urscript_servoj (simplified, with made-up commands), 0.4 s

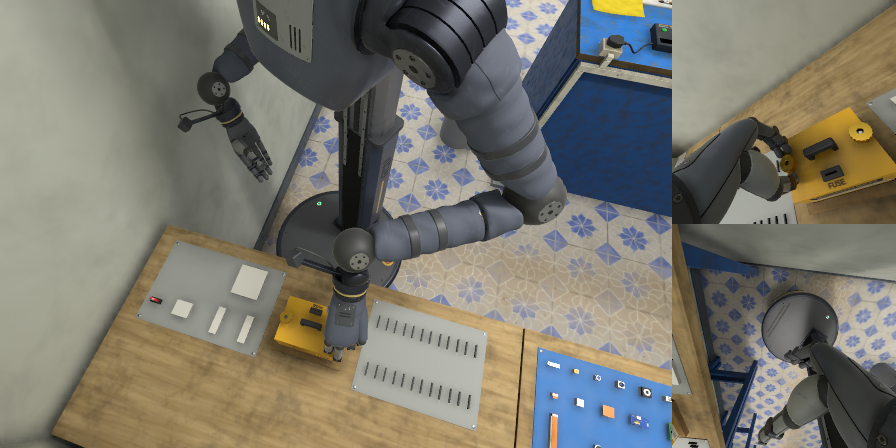R joints -45 9 0 122 39 -75 95, 174 -112 71, 9 92 -37, -8 -36 -93, 96, tips 15 -12 123, 21 106 124, 4 106 125, -13 107 122, -28 104 102. L joints -23 38 -17 125 -10 -75 73, 341 309 102, 0 0 -100, -82 -57 0, 29, tips 16 -25 124, 23 -69 125, 7 -69 125, -10 -41 65, -22 -39 59. Torso joints 874. Base. Camera 424 392 847, -31 -30 -90, -68 73 -1
right: servoj([-0.7843, 0.1645, -0.0068, 2.1338, 0.6778, -1.3051, 1.6543])
right: rq_move(0)
right: set_thumb([0.015, -0.012, 0.123])
right: set_index([0.021, 0.106, 0.124])
right: set_middle([0.004, 0.106, 0.125])
right: set_ring([-0.013, 0.107, 0.122])
right: set_little([-0.028, 0.104, 0.102])
left: servoj([-0.4078, 0.6644, -0.3014, 2.1822, -0.1758, -1.3129, 1.2732])
left: rq_move(178)
left: set_thumb([0.016, -0.025, 0.124])
left: set_index([0.023, -0.069, 0.125])
left: set_middle([0.007, -0.069, 0.125])
left: set_ring([-0.010, -0.041, 0.065])
left: set_little([-0.022, -0.039, 0.059])
set_torso([0.874])
set_base([0.000, 0.000, 0.0000])

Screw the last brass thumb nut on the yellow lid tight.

left: servoj([-0.4101, 0.6698, -0.3009, 2.1825, -0.1718, -1.3052, 1.2700])
left: rq_move(206)
left: set_thumb([0.015, -0.031, 0.124])
left: set_index([0.023, -0.064, 0.125])
left: set_middle([0.007, -0.064, 0.125])
left: set_ring([-0.010, -0.040, 0.066])
left: set_little([-0.021, -0.039, 0.059])
set_base([0.000, 0.000, 0.0003])
